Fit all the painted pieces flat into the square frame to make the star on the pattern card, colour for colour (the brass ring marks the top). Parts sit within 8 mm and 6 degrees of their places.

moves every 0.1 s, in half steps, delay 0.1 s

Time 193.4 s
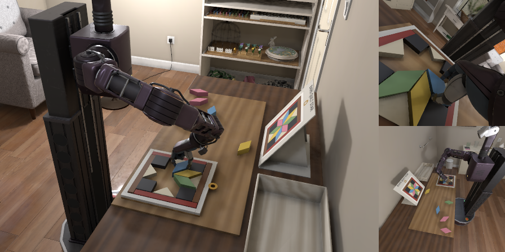C533 R503698486500600500405500530022t513515605i513562605m505536558r492534551l482533547e490615445

R506504505501498498500
hold
R501500503500498500500
hold
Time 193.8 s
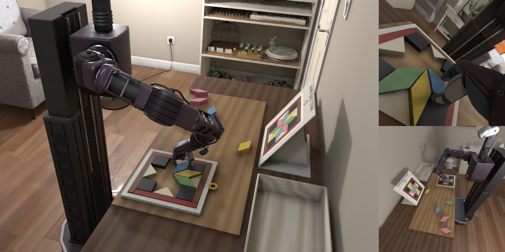C533 R504699487501600500404501529022t513515605i513563605m505536558r492534551l482533547e491615446

hold
R499502502500498500500
R501504503502496501500t500503499i500496500
Rt500501500i500499500
Rt500499500i500501500
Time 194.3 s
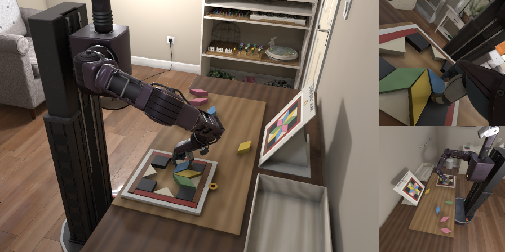C533 R504699487500600500404500527022t514515604i513563605m505536558r492534551l482533547e491615446

Rt499496501i500503500
Rt499496500
hold
hold
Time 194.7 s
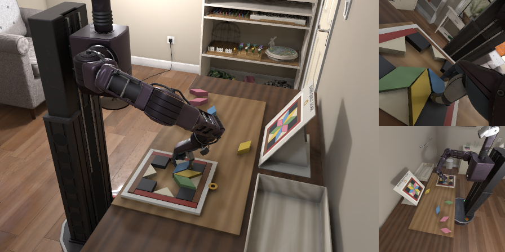C533 R504699487500600500404500527023t514515605i513566605m505536558r492534551l482533547e491615446

R500502500t498495500
R500500500
R500490500t498494501
R499480502t499492501i500502500m500500501r500500501l500500501
R498470504t500497500i500503500m500500502r500500502e499476497
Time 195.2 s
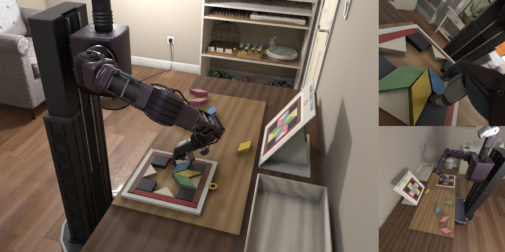C533 R504698487500600501404500527029t513510605i513566605m505536558r492534551l482533547e491615446

R500464511t500500499m500500503r500499502
R502456538498504499500m500500503r500500502l500500501
R504450572500508500500r500500502l501500501
R507462596500510500500t500501500l501500501e533484544
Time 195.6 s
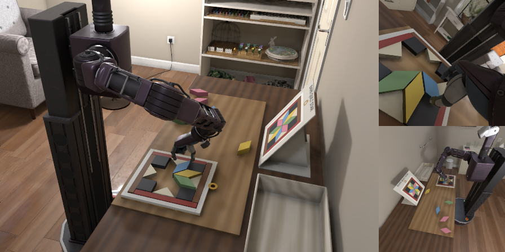C533 R505690491500600500404500529031t513508604i513569605m505536561r492534554l482533548e493609448

R510478608500510500500m500500501l501500501e543494561
R510492612500512500500r500500501l500500501e545504571
R508498613500512500500l500500501e541512574
R509498612500512500500l500500501e536514571
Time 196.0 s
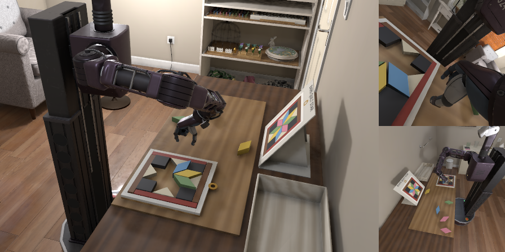C533 R507686513500600500407500536031t513509604i513569605m505536562r492534555l482533549e501609461

R509500612500512500500e533514577
R510502612503512499500
R510500614503512499500e523532576
R509500612500512500500e517530578
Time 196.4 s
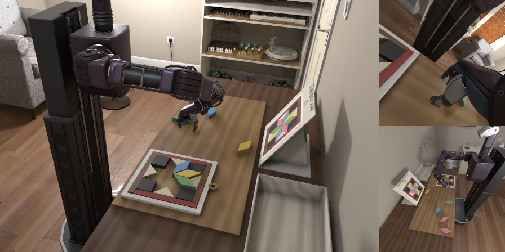C533 R508686536500600500410500543031t513509604i513569605m505536562r492534556l482533550e507613477

R509500612500512500500e513534583
R510504612501512498500e505546581
R508514607501512498500e498564578
R507524591501510498500e490568570
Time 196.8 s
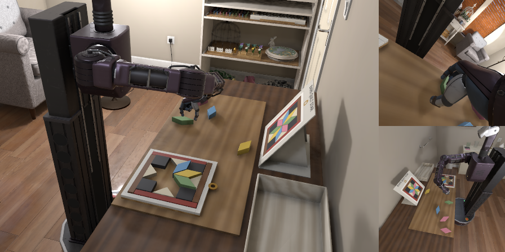C533 R510686558499600499414500551031t513509604i513569605m505536562r492534556l482533550e508623494

R505528566501508498500e488560556
R502528538e488548536
R501524516e491532516
R500514504
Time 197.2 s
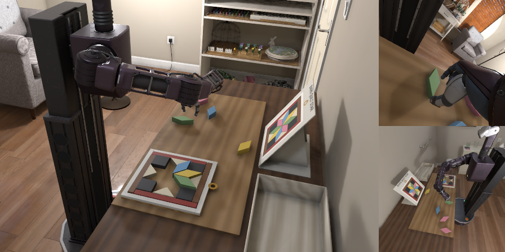C533 R511692570499600499416500554031t513509604i513569605m505536562r492534556l482533550e505632503

hold
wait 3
R498500499
hold
R498500499
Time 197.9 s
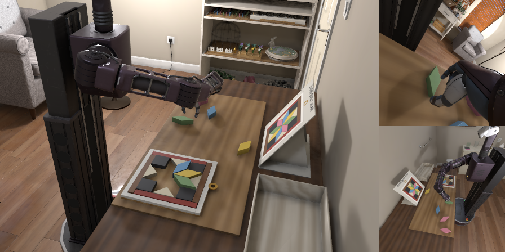C533 R511693570500600500416500554031t513509604i513569605m505536562r492534556l482533550e505633503

hold
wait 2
B498506497
B496517491
B493529484
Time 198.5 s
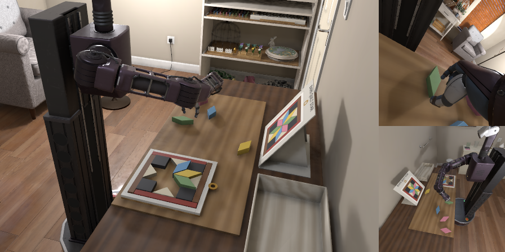C533 R511693571500600500417500555031t513509604i513569605m505536562r492534556l482533550e505633505

B490540478
B487549473
B486556470
B486561467
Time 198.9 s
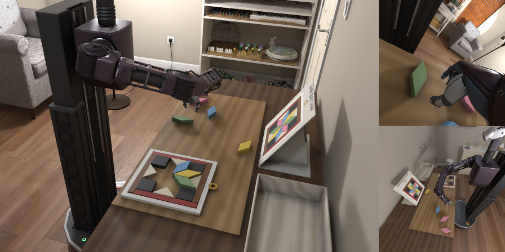C533 R513693586500600500421500561031t513509604i513569605m505536562r492534556l482533550e501633519

B485564465
B485563466
B485562467
B487556470
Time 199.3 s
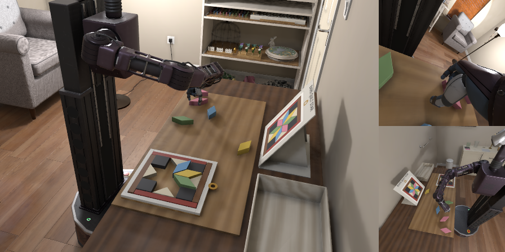C533 R517693605500600500428500569031t513509604i513569605m505536562r492534556l482533550e499633539

B488549473
B490541478
B492530484
B495518490
